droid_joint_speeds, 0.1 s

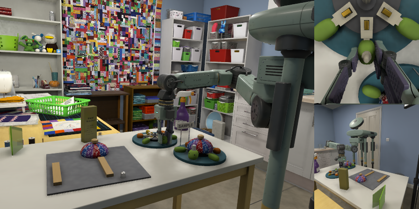R joints 37 104 -88 122 -77 85 86, 595 173 32, 0 0 -100, -2 -100 0, 27. Torso joints 556. Base. Camera -240 722 365, 84 -51 -18, -51 -86 5

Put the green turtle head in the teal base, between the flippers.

[0.02, 0.00, 0.00, 0.03, 0.00, -0.01, 0.01, 0.61, 0.000, 0.000, 0.000, 0.00]
